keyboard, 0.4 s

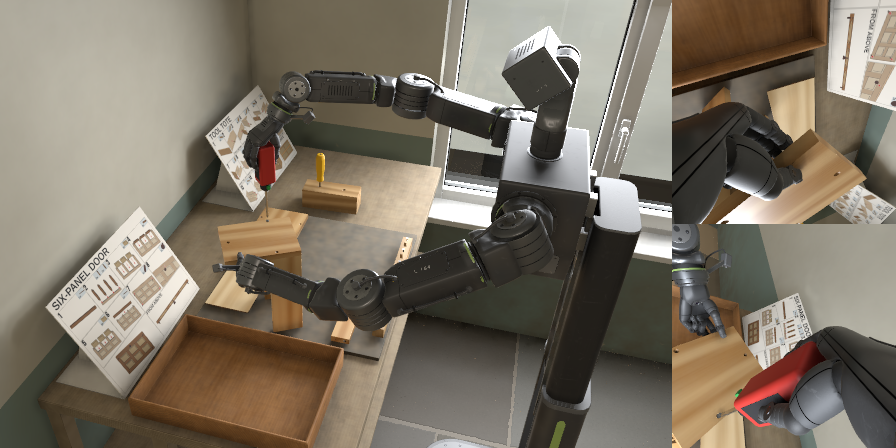R -163 859 1444, 0 100 1, -83 1 -55, 35, tips 14 16 104, 17 64 105, 3 64 105, -10 63 102, -23 61 92. L -218 1044 1295, -26 0 97, 0 -100 0, 9, tips 13 -29 104, 20 -51 105, 5 -51 105, -8 -35 47, -18 -35 43. Base. Camera 2134, 1 58 81, 100 -2 0

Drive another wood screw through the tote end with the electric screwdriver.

R> f10 s2 x15 L> x9
